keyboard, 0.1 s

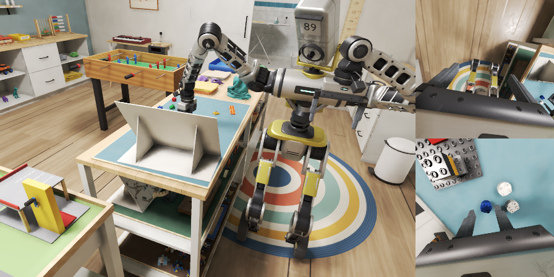R -79 594 1196, 0 100 1, 47 0 88, 43. L 395 321 702, 0 100 0, -94 0 34, 110. Base. Camera 667, 2 50 87, 100 -5 0

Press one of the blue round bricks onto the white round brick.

R> d2 f5 s1
